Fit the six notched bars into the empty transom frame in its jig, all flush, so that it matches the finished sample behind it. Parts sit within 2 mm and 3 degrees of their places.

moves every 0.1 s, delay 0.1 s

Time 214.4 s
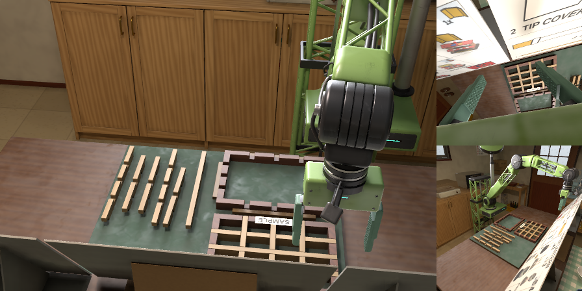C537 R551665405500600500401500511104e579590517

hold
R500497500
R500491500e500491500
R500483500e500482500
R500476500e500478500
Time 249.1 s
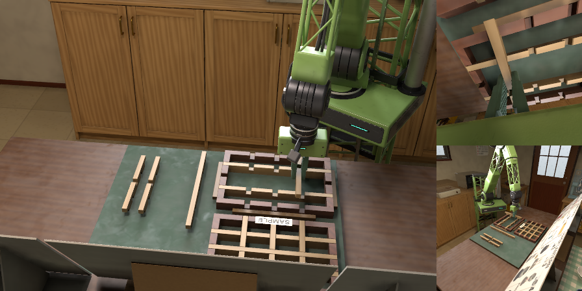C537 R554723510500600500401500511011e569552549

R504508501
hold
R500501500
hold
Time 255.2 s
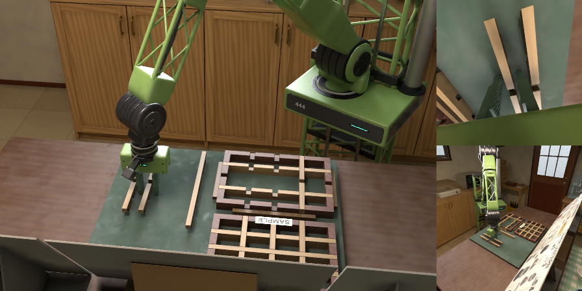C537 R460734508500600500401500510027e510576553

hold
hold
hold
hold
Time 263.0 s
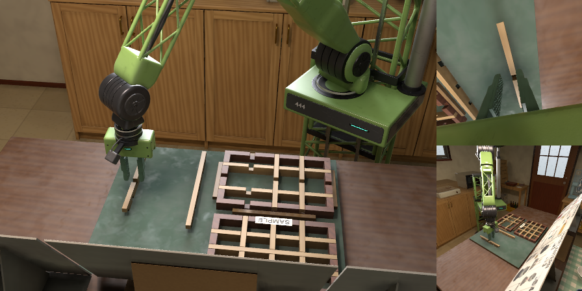C537 R452724509500600500401500510027e510573558

R497506500
hold
hold
hold
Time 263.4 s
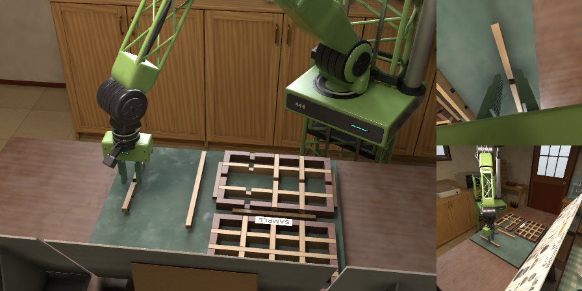C537 R450726509500600500401500510027e508575557

R500507500
R500514500
R500517500
R500515500
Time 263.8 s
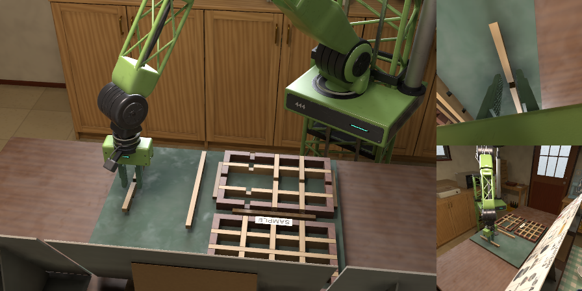C537 R450730509500600500401500510027e507576556

R500511500
R500507500
hold
hold
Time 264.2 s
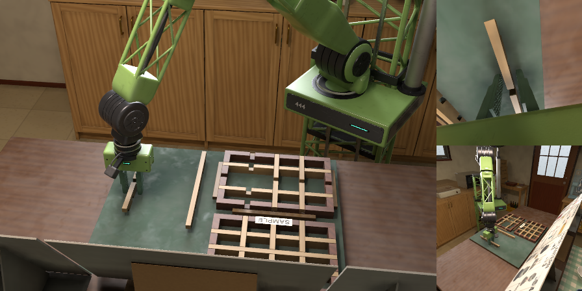C537 R450734509500600500401500510027e505579554

R500500500500500500473
hold
hold
hold
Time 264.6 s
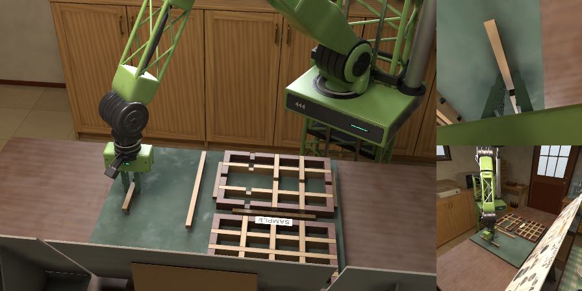C537 R450734509500600500401500510012e504579554

hold
hold
hold
hold
R500493501
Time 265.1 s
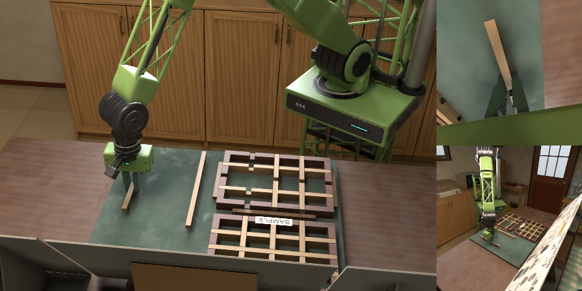C537 R450734509500600500401500510011e504579554

R501485500
R501476500
R502471500
R510474501
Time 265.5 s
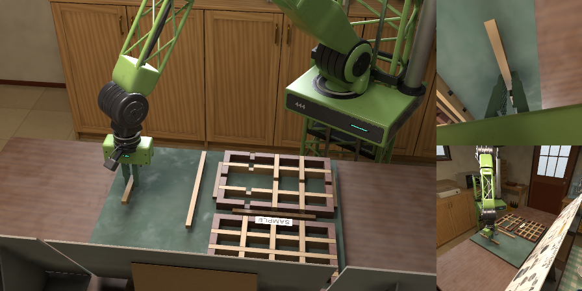C537 R451727509500600500401500510011e507576556

R520483501
R532491501
R543495502
R550498502
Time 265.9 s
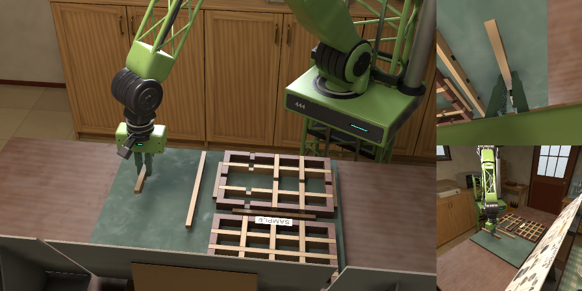C537 R461720510500600499401500510011e515569559

R553500502
R554500503
R553499503
R553499503
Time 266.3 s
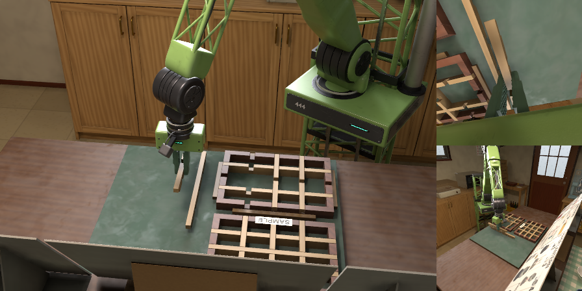C537 R485720511499600499401499510011e528562559

R553500502
R553500503
R552501503
R545503502
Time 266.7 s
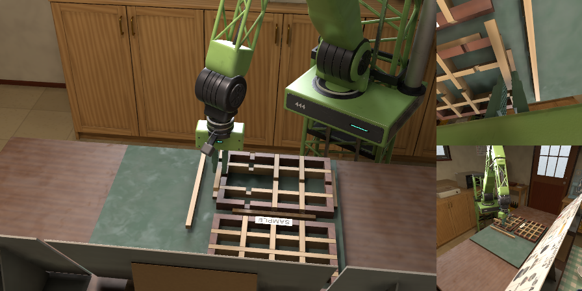C537 R508720512499600499401499510011e541556558

R537507501
R525510501
R516511501
R509511500
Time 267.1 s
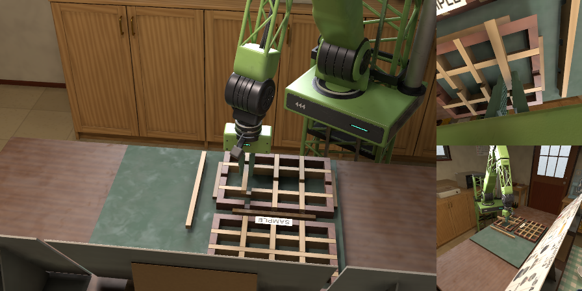C537 R522723513500600500401500510011e549555555

R504508500
R501504500
R500501500
hold
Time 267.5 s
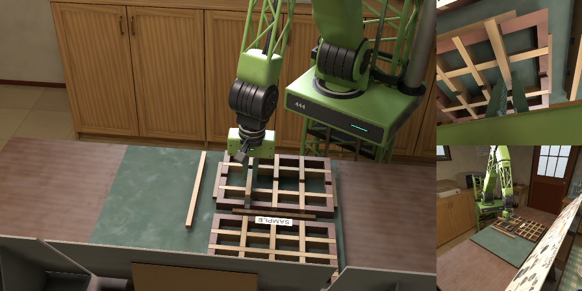C537 R524726513500600500401500510011e548556552

hold
R500505500
R500510500
R500512500
R500511500
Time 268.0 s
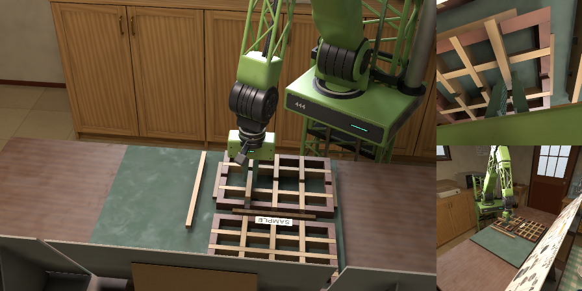C537 R524728513500600500401500510011e547558550

R500510500
R500509500
R500508500
R500507500
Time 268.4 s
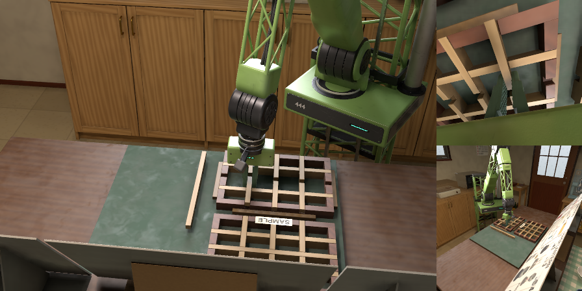C537 R524733513500600500401500510011e545561547

R500504500
hold
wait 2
R500501500500500500513
hold
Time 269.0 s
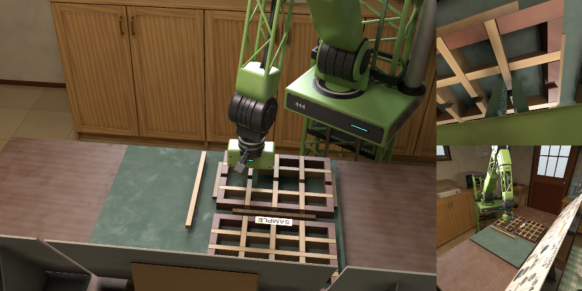C537 R524734513500600500401500510011e544562545

hold
hold
R500499500
R500494500
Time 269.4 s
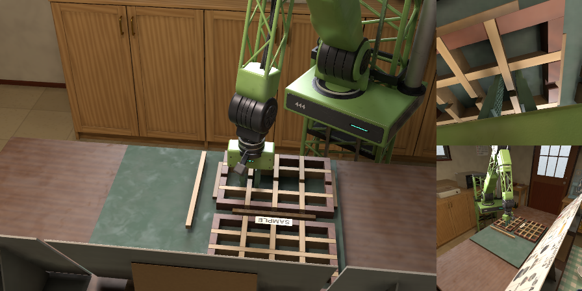C537 R524735513500600500401500510024e544562545

R500487500
R498479500
R495476499500500500503
R487476497500500500503
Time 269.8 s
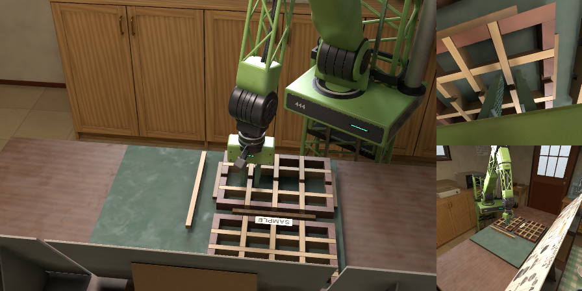C537 R524729513500600500401500510024e546558549

R479480494
R469486491
R461493489
R456498488
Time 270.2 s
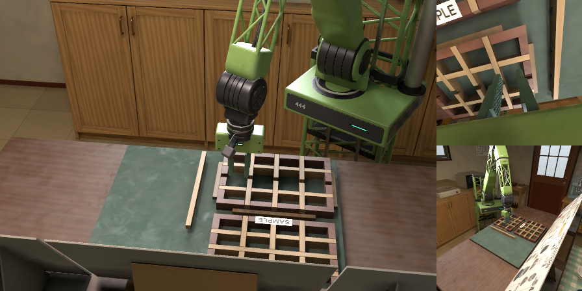C537 R515720511500600500401500510027e546555555

R458500489
R464503490
R470508492
R479511494
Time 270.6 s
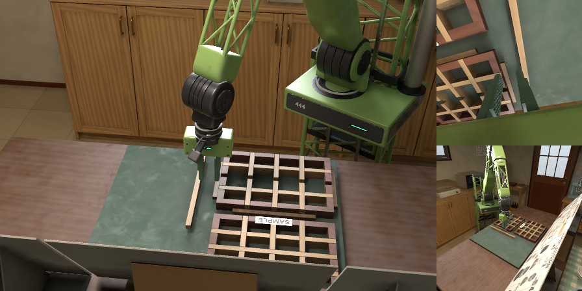C537 R497720506500600500401500510027e536560554

R487511496
R493510498
R497508499
hold
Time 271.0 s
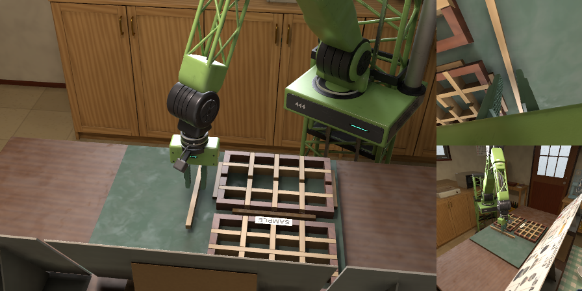C537 R490725504500600500401500510027e530564551

R500501500
hold
hold
R500507500
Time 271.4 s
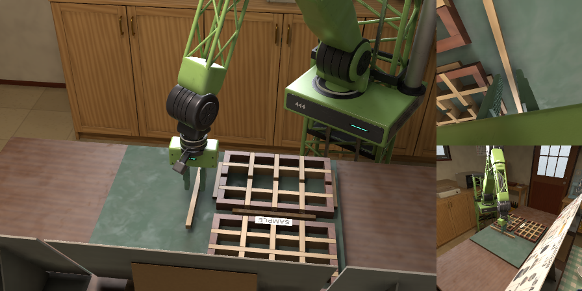C537 R490726504500600500401500510027e530565551

R500514500
R500517500
R501514500
R500511500
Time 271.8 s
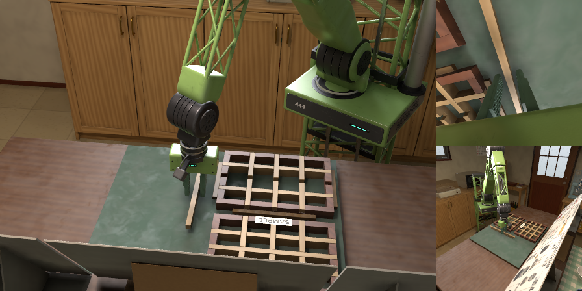C537 R490732504500600500401500510027e528568548

R500508500
hold
hold
R500500500500500500473
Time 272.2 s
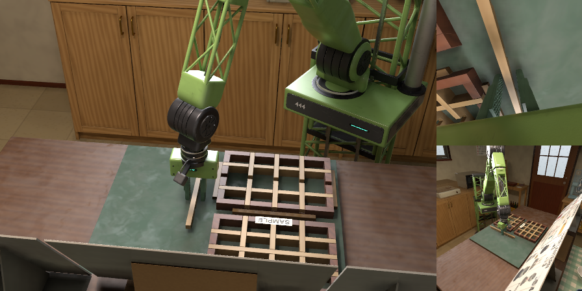C537 R490734504500600500401500510027e526570547

hold
hold
hold
hold
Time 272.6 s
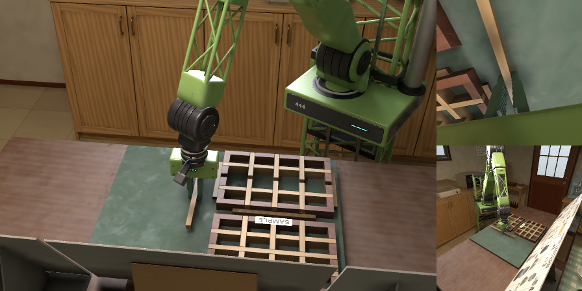C537 R490734504500600500401500510011e526570547

hold
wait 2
R500493500
R500485500
R500476500
